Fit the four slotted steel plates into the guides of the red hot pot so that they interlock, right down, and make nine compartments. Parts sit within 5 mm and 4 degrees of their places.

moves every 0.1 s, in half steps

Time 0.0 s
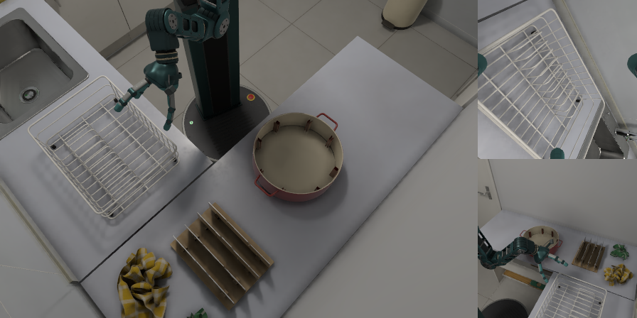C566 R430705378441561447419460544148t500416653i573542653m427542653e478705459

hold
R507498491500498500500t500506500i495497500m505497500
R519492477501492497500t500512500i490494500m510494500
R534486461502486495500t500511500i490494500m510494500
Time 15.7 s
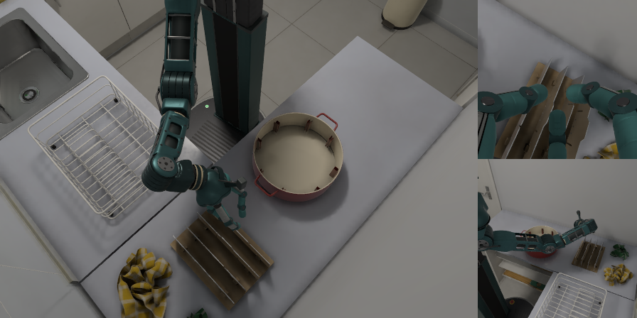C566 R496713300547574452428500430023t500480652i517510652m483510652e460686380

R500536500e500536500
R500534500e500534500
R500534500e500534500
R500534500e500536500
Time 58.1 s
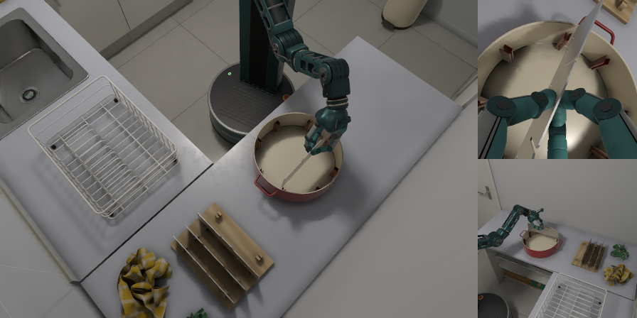C566 R555739361460581457427501568000t500491652i505503651m495503651e540724450

R502516499
R506518498
R505518496
R503516497
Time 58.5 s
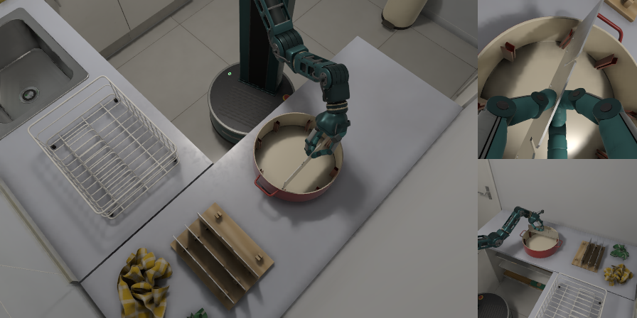C566 R556743360460581457427501568000t500491652i505503651m495503651e540725451

R502514499
R501516502
R501518502
R501522502
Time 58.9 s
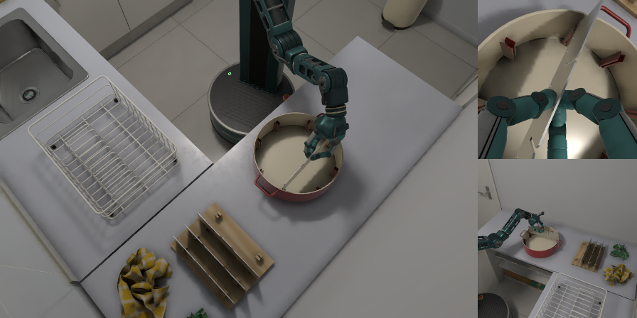C566 R556747360460581457427501568000t500491652i505503651m495503651e540726452

R500526500
R500534500
R498536501
R499534503
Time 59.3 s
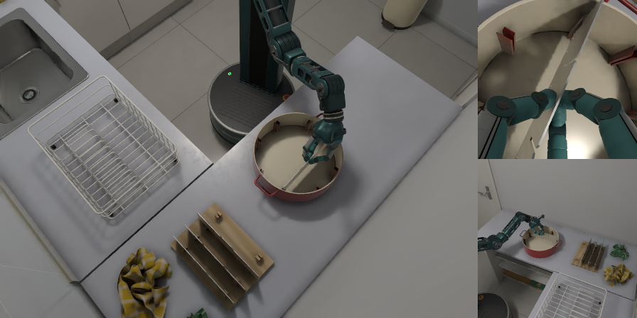C566 R556755360460581457427501568000t500491652i505503651m495503651e539729453

R501528502
R501526502
R500518500
R500512500
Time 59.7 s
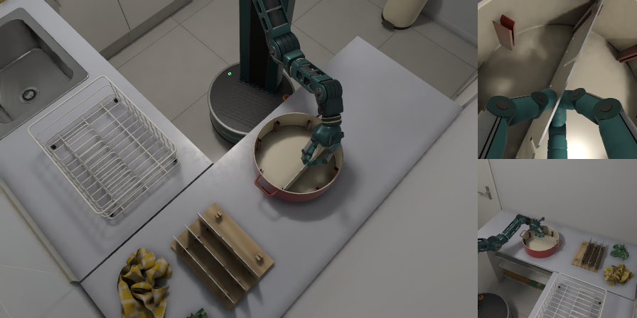C566 R556760360460581456427501568000t500491652i505503651m495503651e538731454

R498506501
R499504503
hold
hold
Rt500521487i476486480m524486480
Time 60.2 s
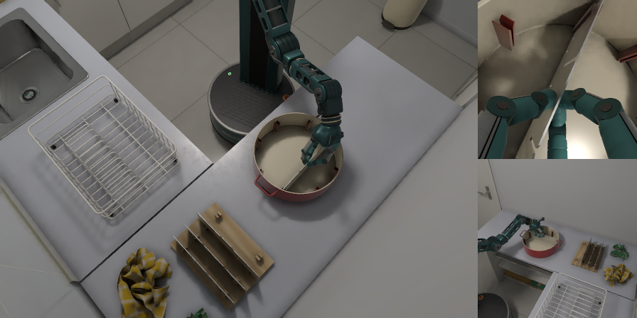C566 R556760360460581456427501568000t500491652i505503651m495503651e538732454

Rt500508496i491495494m509495494
R500502500t500499500i501500500m499500500
R500500500t500499500
R500496500t500499500i501501500m499501500
